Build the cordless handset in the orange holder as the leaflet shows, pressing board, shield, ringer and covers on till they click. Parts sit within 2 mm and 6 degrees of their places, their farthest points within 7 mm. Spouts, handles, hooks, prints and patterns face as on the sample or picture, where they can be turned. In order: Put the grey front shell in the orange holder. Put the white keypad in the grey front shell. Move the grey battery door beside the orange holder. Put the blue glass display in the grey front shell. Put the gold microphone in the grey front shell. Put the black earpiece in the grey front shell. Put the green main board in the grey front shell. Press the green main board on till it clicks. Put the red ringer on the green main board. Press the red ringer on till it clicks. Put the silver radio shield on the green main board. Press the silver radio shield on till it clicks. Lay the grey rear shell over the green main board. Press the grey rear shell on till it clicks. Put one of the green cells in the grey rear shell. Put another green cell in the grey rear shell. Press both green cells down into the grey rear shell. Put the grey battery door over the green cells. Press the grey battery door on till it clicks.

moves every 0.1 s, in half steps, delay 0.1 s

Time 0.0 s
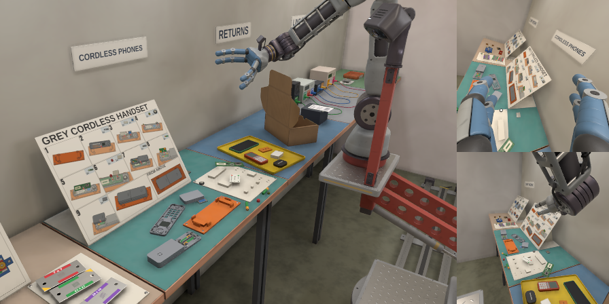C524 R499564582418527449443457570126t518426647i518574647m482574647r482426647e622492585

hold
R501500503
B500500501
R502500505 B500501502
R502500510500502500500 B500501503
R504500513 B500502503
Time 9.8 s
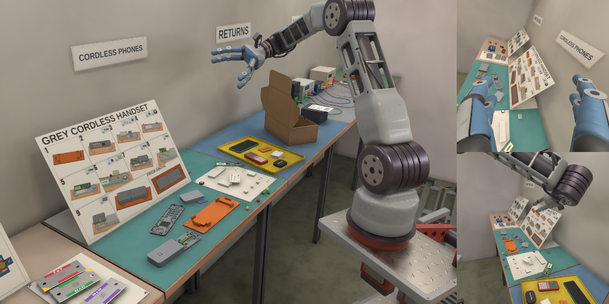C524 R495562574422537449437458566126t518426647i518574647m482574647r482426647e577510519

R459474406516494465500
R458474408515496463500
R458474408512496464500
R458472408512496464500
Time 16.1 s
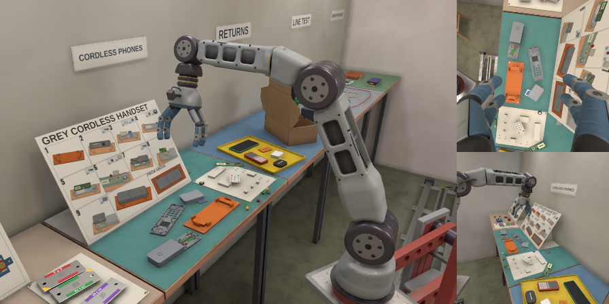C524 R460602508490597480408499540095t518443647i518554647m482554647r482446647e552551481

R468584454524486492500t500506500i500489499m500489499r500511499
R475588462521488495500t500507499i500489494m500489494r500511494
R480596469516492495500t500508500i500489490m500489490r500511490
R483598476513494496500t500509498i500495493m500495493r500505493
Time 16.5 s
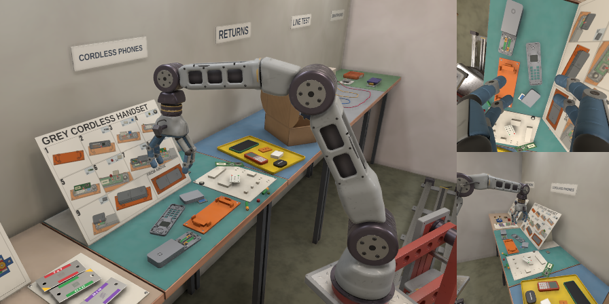C524 R454621499497600494405499531072t518451646i518540642m482540642r482460642e547553476

R487592482509494496500t500509494i500496493m500496493r500504493
R490582488505496498500t500509491i500497495m500497495r500503495
R495568493504498500500t500505494
R497558496t500504494
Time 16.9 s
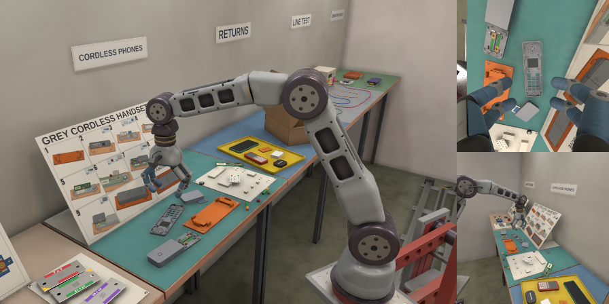C524 R452639497499600500404499528056t518462639i518534634m482534634r482466634e543555474

R499552497t500503495
R498550499t500504500i500494498m500494498r500506498
R498544499t500499502i500500499m500500499r500500499
R498538499t500501500i500499500m500499500r500501500
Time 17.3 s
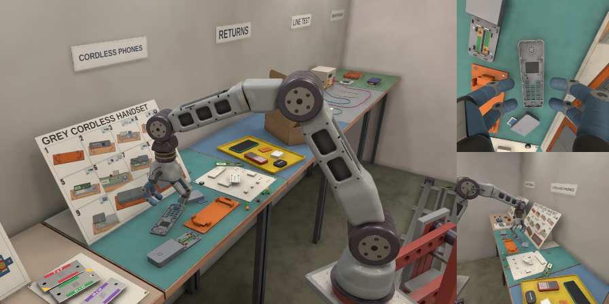C524 R452650496499600500404499528050t518466637i518531633m482531633r482469633e540557475

R500520500502500501500t500500497i500503501m500503501r500497501
R500508500
R500500500t500500498
hold
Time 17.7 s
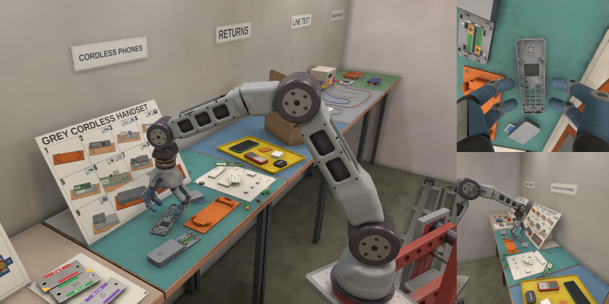C524 R452653496498600501404498528052t518466634i518534634m482534634r482466634e540557475

hold
R499514497501498498500
R500530496
R500534496
R501528498
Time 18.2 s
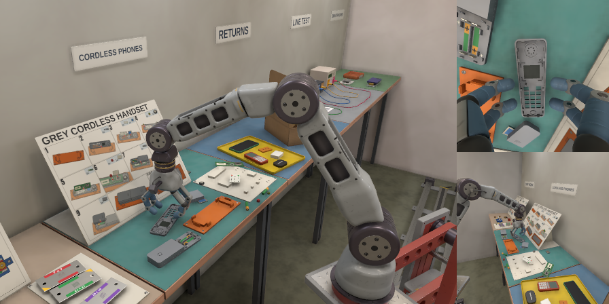C524 R452656496499600501404499527052t518466634i518534634m482534634r482466634e538558475

R500522500
R500514500
R500506500
hold
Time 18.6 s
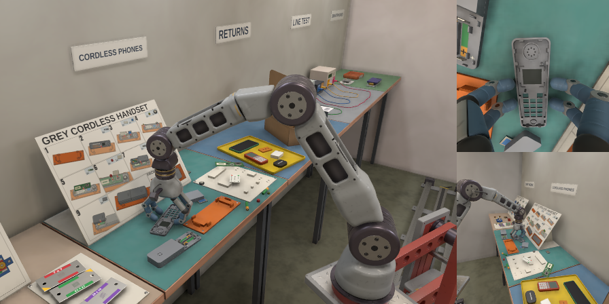C524 R452660496499600501404499527052t518466634i518534634m482534634r482466634e537559475

hold
Rt500502498i500499498m500499498r500501498
Rt500505497i500495497m500495497r500505497
R500502500
Ri500496498m500496498r500504498
Rt500497502i500501500m500501500r500499500
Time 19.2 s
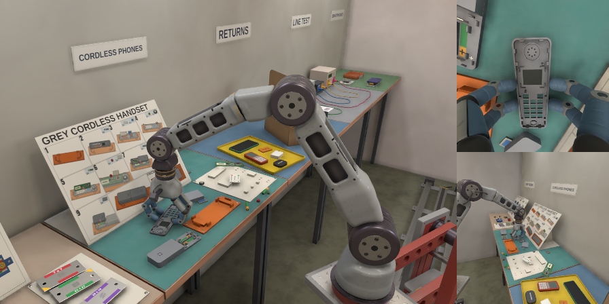C524 R452661496499600501404499527045t518470631i518531631m482531631r482469631e537559475

Rt500500501i500497499m500498499r500502499
Rt500501501i500496499m500496499r500504499
hold
Rt500504497i500494498m500494498r500506498
hold
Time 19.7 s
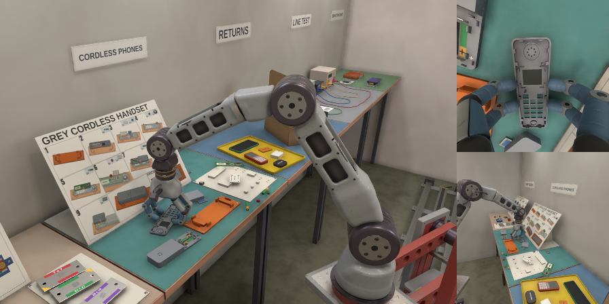C524 R452661496499600501404499527044t518469631i518529630m482529630r482470630e537559475

hold
Rr500506498
Rt500504499i500494498m500494498r500507498
Ri500493498m500493498r500508498
Rt500505498i500492497m500492497r500509497
R500498500498498499500
R502480501498492499500
R506462501500484500500
R512456502500472500500
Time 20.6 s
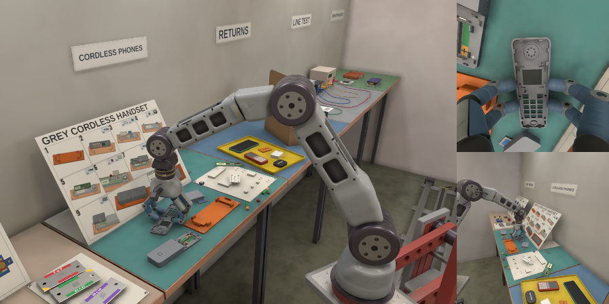C524 R452658496499600500403499523044t518469631i518529630m482529630r482470630e538558475

R514464503500464500500
R516472504500462500500
R516478504500462500500
R516484504500462500500
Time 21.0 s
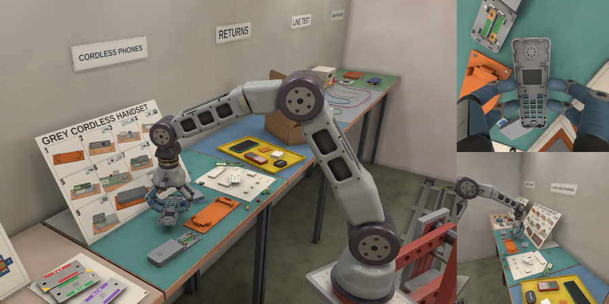C524 R455651496499600501400499498044t518469631i518529630m482529630r482470630e543555474

R516484504500462500500
R518486505500462500500
R518490505500460500500
R516490504500460500500
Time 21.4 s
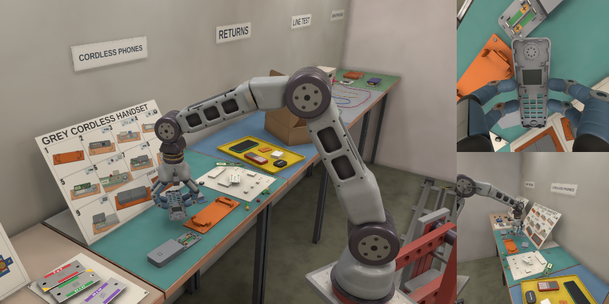C524 R459648497499600501405499470044t518469631i518529630m482529630r482470630e547553474

R516490504498462499500
R516492504498462499500
R516494504500462500500
R516494504500462500500
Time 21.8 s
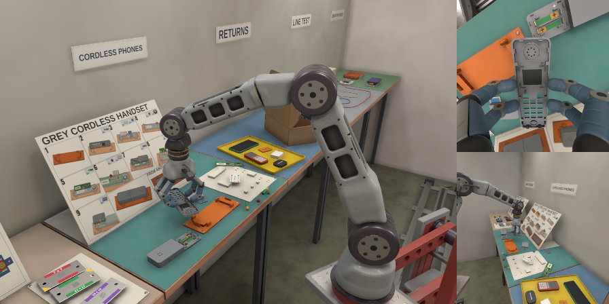C524 R462646498499600500417500444044t518469631i518529630m482529630r482470630e550552474

R516494504500462500500
R516496504500462500500
R516496504500460500500
R516496504500460500500t500504499
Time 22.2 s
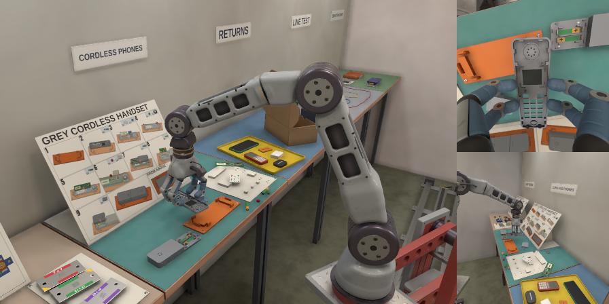C524 R466645499499600501436500423044t518469631i518529630m482529630r482470630e553550473

R516496504500462500500
R518498505500462500500
R518500505500462500500
R516498504500462500500
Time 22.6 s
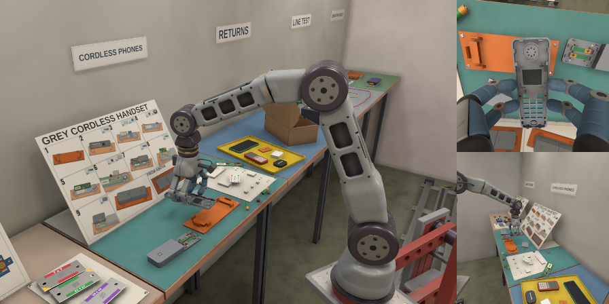C524 R469644500499600501461501408044t518469631i518529630m482529630r482470630e556549473

R514500503500462500500
R516500504500462500500
R516502504500462500500
R516500504500460500500
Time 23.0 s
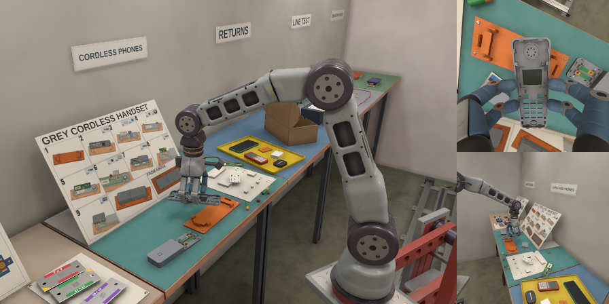C524 R473644501499600501489501401044t518469631i518529630m482529630r482470630e558548473

R516502504500460500500
R516502504500462500500
R516504504500462500500
R518504505500462500500
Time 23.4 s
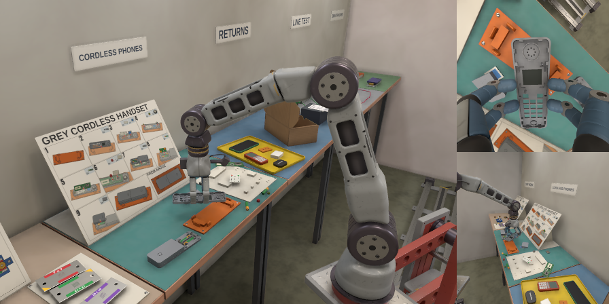C524 R476645501499600501518501402044t518469631i518529630m482529630r482470630e561547473

R516504504500462500500
R516506504500462500500
R516508504500462500500
R516508504500460500500
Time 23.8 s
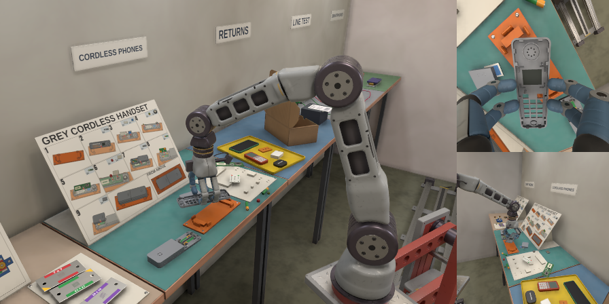C524 R479646502499600501545502410044t518469631i518529630m482529630r482470630e563546472

R516508504500460500500
R516512504500462500500
R515514506500462500500
R516518504500464500500
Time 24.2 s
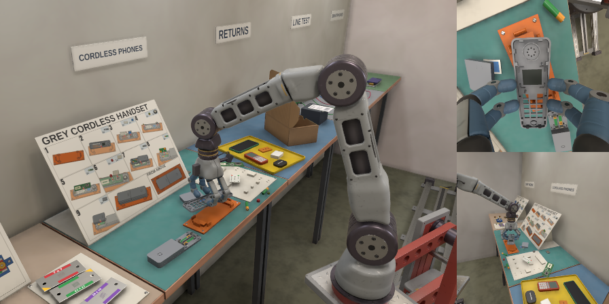C524 R483648503499600501568502427044t518469631i518529630m482529630r482470630e565546472

R514520503500468500500
R510524503500476500500
R506526501500484500500
R503516499
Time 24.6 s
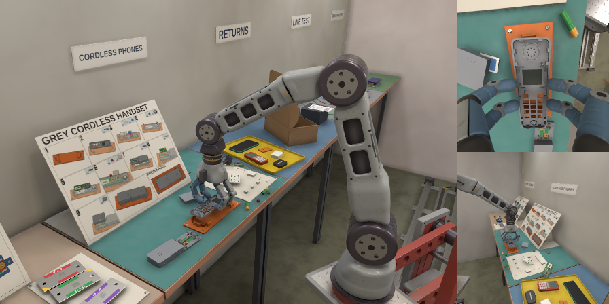C524 R485653504499600501582501443044t518469631i518529630m482529630r482470630e564546473

hold
R500500500
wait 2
R501504503
R501510503499498502500
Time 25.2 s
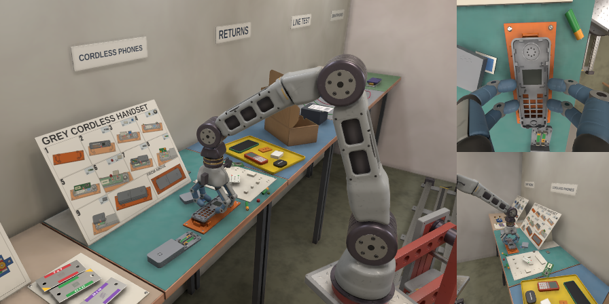C524 R486654504499600501583502445044t518469631i518529630m482529630r482470630e564546473

R501514503
R500512500t500504500r500510496
hold
R500502500
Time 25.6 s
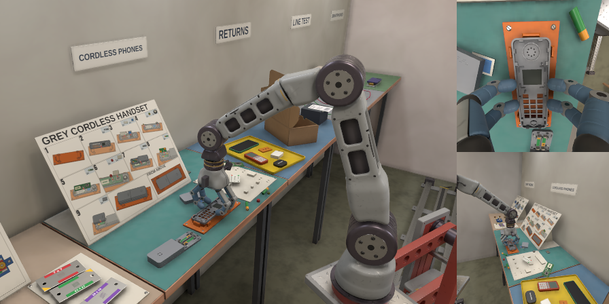C524 R486657504498600501584502445044t518469631i518529630m482529630r482470630e563546474

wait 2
R500502500t500502499i500496498m500496498r500505498
Rt500500499i500499500m500499500r500501500
R500502500t500499501i500501500m500501500r500499500
hold
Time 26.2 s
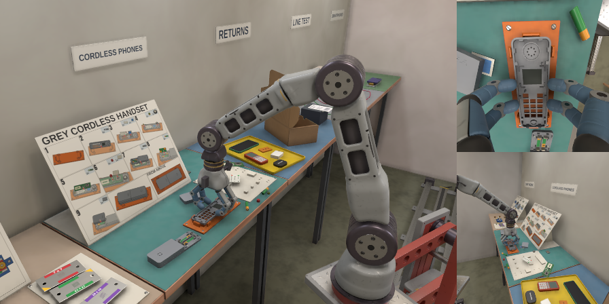C524 R486657504498600501584502445044t518469631i518529630m482529630r482470630e563546474

Rt500499502i500502500m500502500r500498500
Rt500499503m500502501r500498501
R500488500t500494508i500506506m500506506r500494506
R500476500t500492508i500508509m500508509r500493509
R500468500t500495505
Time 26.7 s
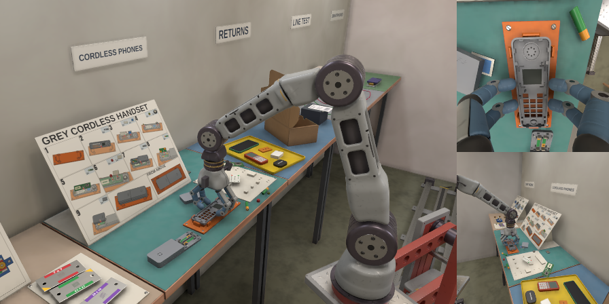C524 R486655504498600501584502445053t518465638i518534633m482534634r482465634e564546473

R500470500t500499500
R500480500t500497500
Rt500498500
R500500500t500501499
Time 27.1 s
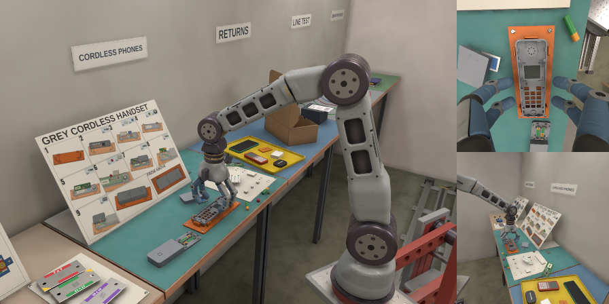C524 R486650504498600501584502445063t518460640i518539639m482539639r482461639e566545472

Rt500502499
hold
hold
R502486505500510500500t500504495i500496495m500496495r500503495
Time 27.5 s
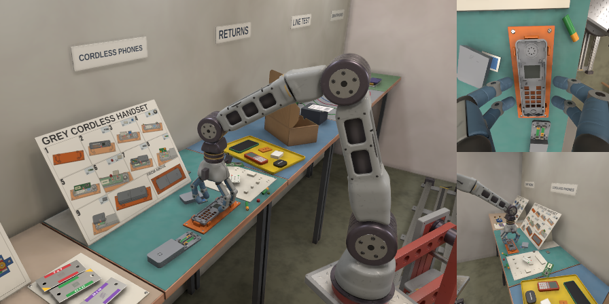C524 R486650504498600501584502445061t518462639i518539639m482539639r482462640e566545472

R504472513500520500500t500505493i500495493m500495493r500505493
R508468520500528500500i500495493m500495493
R508476524500534500500i500495495m500495495r500504495
R509482525500536500500t500501499r500504497
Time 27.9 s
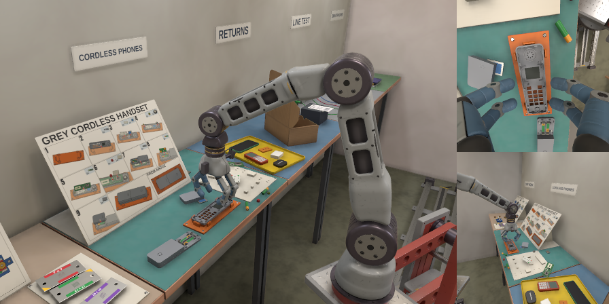C524 R487645507498600501574502433051t518467633i518533632m482533632r482467633e569544473

R509486527500538500500t500501499r500503498
R509488525501538498500t500502498i500499500
R509490525501538498500t500502500
R509492527500538500500t500502501i500494498m500494498r500506498
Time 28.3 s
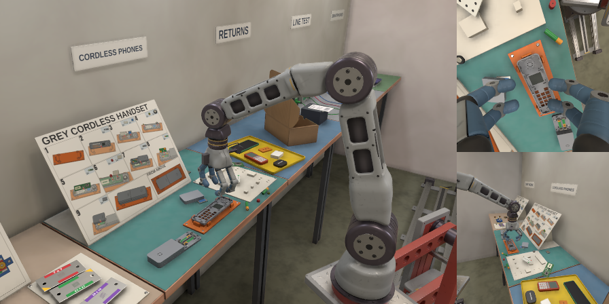C524 R489642513499600501553502415046t518468631i518530630m482531630r482470631e570544474

R507494526500538500500t500499500i500499500m500499500r500501500
R507494526500536500500t500501499i500498500m500498500r500502500
R509494525501536498500i500503501m500503501r500497501
R509496525501538498500
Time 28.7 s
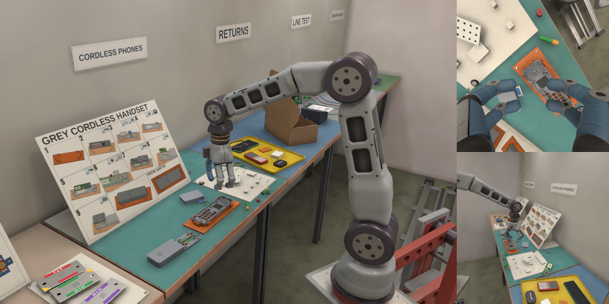C524 R491641519499600501527502404043t518469631i518528630m482528630r482472630e570544475

R509498525500538500500
R509496527502538501500
R509496527500538500500
R509498527500538500500
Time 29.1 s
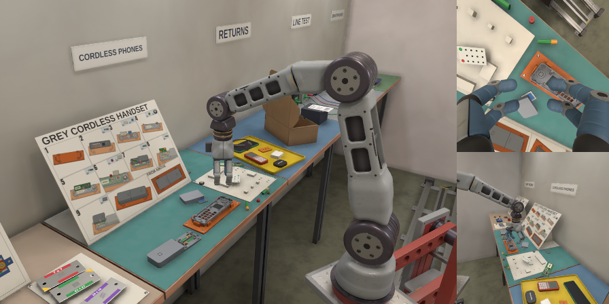C524 R493640524499600502499502400044t518470631i518530630m482530630r482470631e570545477

R507500526501536498500
R508500524501536498500
R509500525500538500500
R509500525500538500500
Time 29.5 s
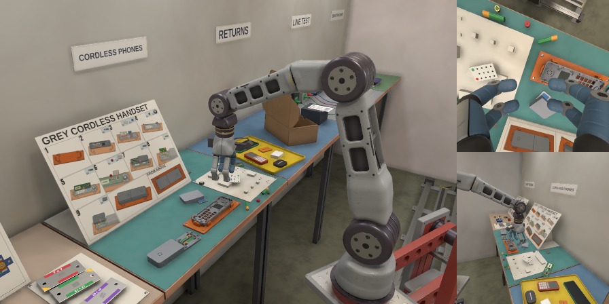C524 R495640530500600502472502404044t518470631i518530630m482530630r482470631e569545479

R509500527500538500500
R509502527500538500500
R509500527500536500500
R509502525501536498500
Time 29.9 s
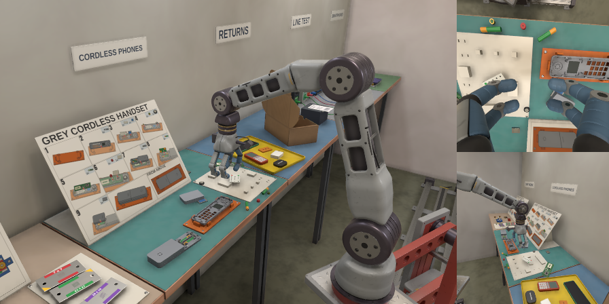C524 R497640536500600502446501416044t518470631i518530630m482530630r482470631e569546481

R509502525501538498500
R509504527500538500500
R509504527500538500500
R508506524500538500500
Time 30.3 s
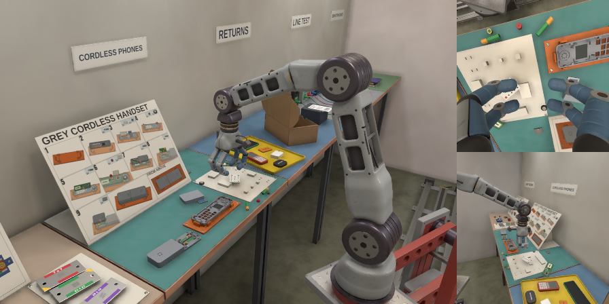C524 R499641541500600501425501433044t518470631i518530630m482530630r482470631e568546484

R509506525500536500500
R509506527500536500500
R509508527500538500500
R509510527500538500500
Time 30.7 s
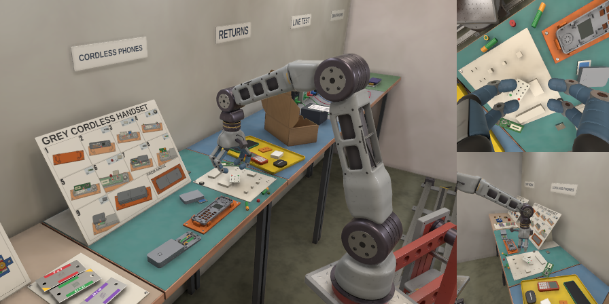C524 R500642547500600501410501456044t518470631i518530630m482530630r482470631e567547487

R509510525500538500500
R509512525500538500500
R509514527500536500500
R508520524498534499500
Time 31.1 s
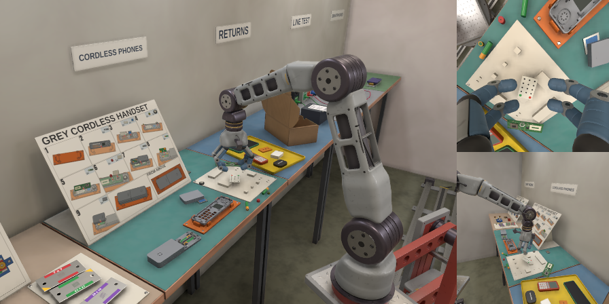C524 R503644552500600500401500483044t518470631i518530630m482530630r482470631e566549490

R507524522500530500500
R505526516500524500500
R504524509500514500500
R502516505500506500500
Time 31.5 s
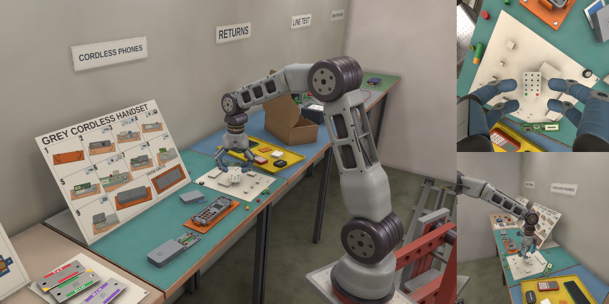C524 R504649556500600500400500503044t518470631i518530630m482530630r482470631e565550493

hold
R500500500
hold
hold
hold
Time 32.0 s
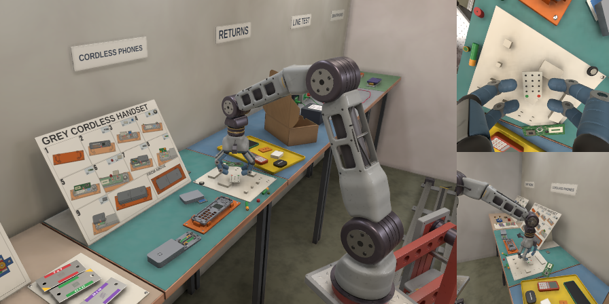C524 R504651557500600500400500505044t518470631i518530630m482530630r482470631e564550493

R500520500503502499500
R501536503505502498500
R499538502
R500524500
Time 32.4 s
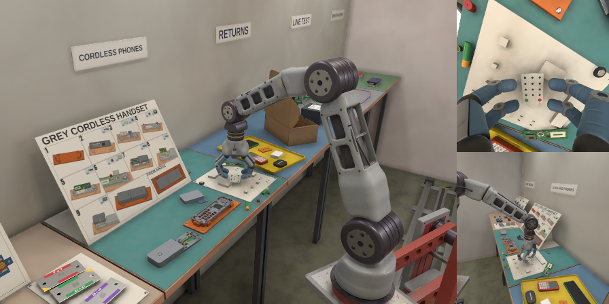C524 R504656557500600502400500506044t518470631i518530630m482530630r482470631e563551495

R500514500
hold
hold
hold
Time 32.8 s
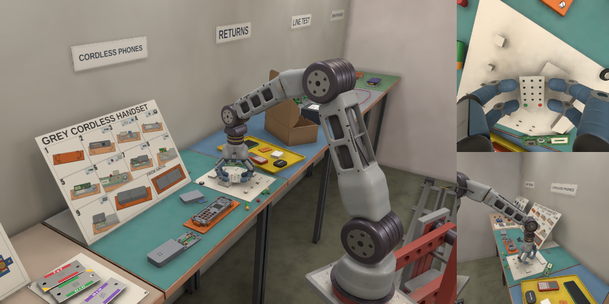C524 R504658557500600502400500505044t518470631i518530630m482530630r482470631e563551495

Rt500505500i500497500m500497500r500503500
R500502500t500507500i500495500m500495500r500505500
hold
Ri500495500m500495500r500505500
Ri500495500m500495500r500505500
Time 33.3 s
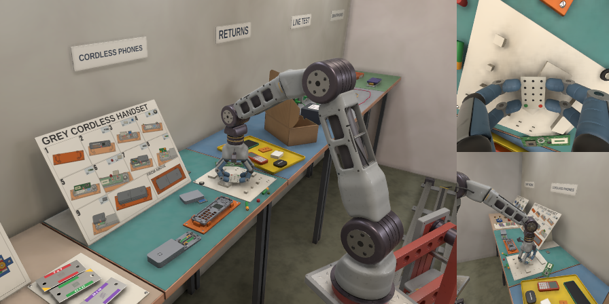C524 R504658557500600502400500505034t518476631i518526630m482526630r482475630e562551495

Rt500497499i500501500m500495500r500505500
Rt500498499i500498499m500498499r500502499
Rt500501499i500495498m500495498r500505498
Rt500502499
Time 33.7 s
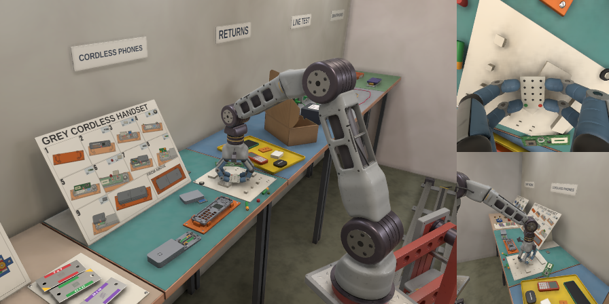C524 R504658557500600502400500505034t518474630i518524630m482524630r482476631e562551495

Rt500502499r500505498
hold
R499498497
R497480489500502500500
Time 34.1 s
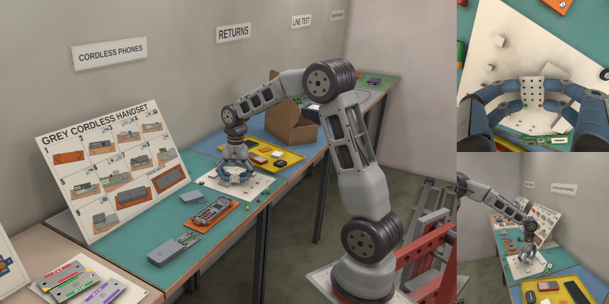C524 R504658557501600502400500505031t518475630i518523630m482523630r482476630e563551495

R491458478500506500500m500497499
R483448455500512500500
R474450433499518502500
R469462416499520502500
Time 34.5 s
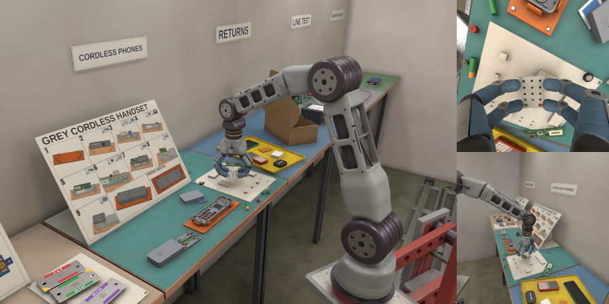C524 R500648548500600502401500514031t518475630i518523630m482523630r482476630e566548488

R467472411500522500500
R465482407498524499500
R465490407497524501500
R466498406499524502500
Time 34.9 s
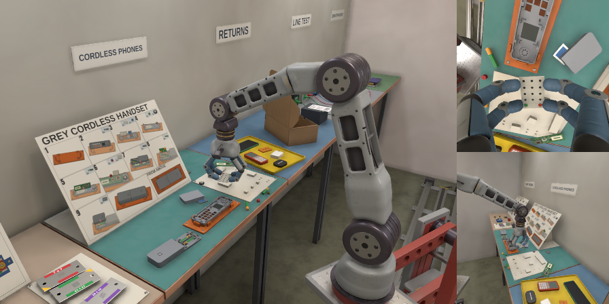C524 R493644528500600502405499530031t518475630i518523630m482523630r482476630e567546479

R466502406499524502500
R465508407499524502500
R466518410499524502500
R470526419500520500500
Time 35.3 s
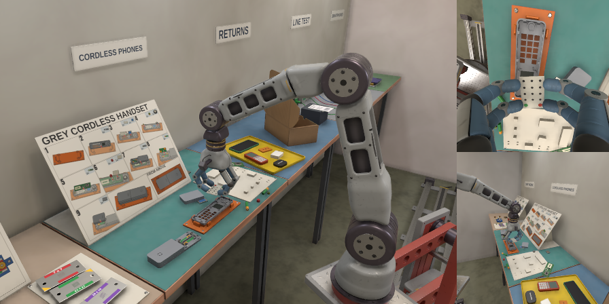C524 R485646508499600502412498547031t518475630i518523630m482523630r482476630e567545473

R475532435498516499500
R484534458497512501500
R491530478
R497518492499502502500
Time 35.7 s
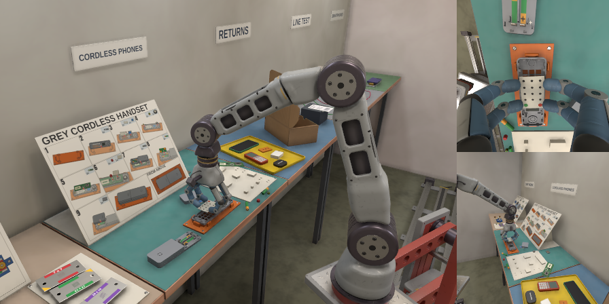C524 R481653498499600501416498554031t518475630i518523630m482523630r482476630e563546471

hold
R500500500500500500500
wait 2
R500506500499502497500
R500510500498504495500
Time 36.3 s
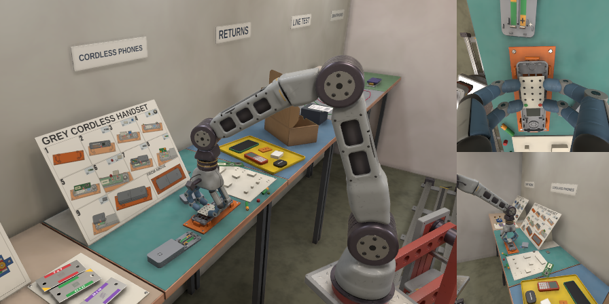C524 R481653498498600501416498554031t518475630i518523630m482523630r482476630e562546472

R499512502
R499512502
hold
hold
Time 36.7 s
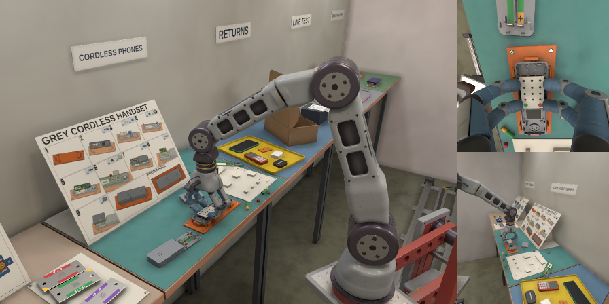C524 R481656498501600500417500556031t518475630i518523630m482523630r482476630e560547472

hold
R500502500i500499499m500498499r500502499
Rt500501500i500499500m500499500r500501500
Rt500499500i500501500m500501500r500499500
hold
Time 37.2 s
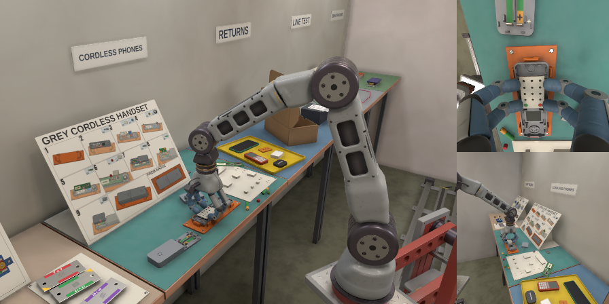C524 R481656498501600500417500556031t518475630i518523630m482523630r482476630e560547472

Rt500498500i500502500m500502500r500498500
Rt500496500i500505500m500505500r500496500
R501492498i500506500m500506500r500495500
R501482498
